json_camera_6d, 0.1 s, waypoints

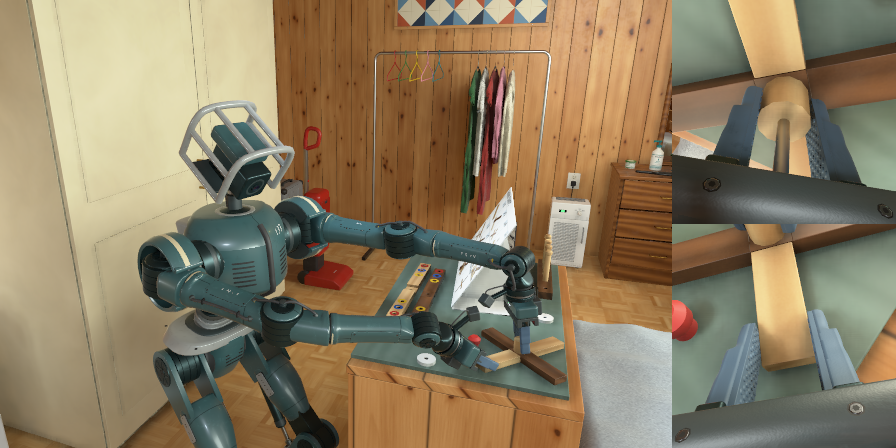R 345 314 1191, 76 44 48, 40 27 -87, 35. L 441 284 1226, 14 95 27, 3 -27 96, 33. Base. Camera 1544, -1 -95 -31
{"right": {"position": [0.345, 0.314, 1.191], "rotation": [0.511, -0.859, -0.026, 0.405, 0.267, -0.875], "gripper": 0.035}, "left": {"position": [0.441, 0.284, 1.226], "rotation": [-0.989, 0.131, 0.066, 0.028, -0.274, 0.961], "gripper": 0.033}, "base": [0.000, 0.000, 0.000]}

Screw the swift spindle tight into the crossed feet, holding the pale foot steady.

{"right": {"position": [0.346, 0.314, 1.191], "rotation": [0.513, -0.858, -0.030, 0.406, 0.273, -0.872], "gripper": 0.000}, "left": {"position": [0.442, 0.284, 1.225], "rotation": [-0.902, 0.014, 0.432, 0.409, -0.296, 0.863], "gripper": 0.000}, "base": [0.000, 0.000, 0.000]}
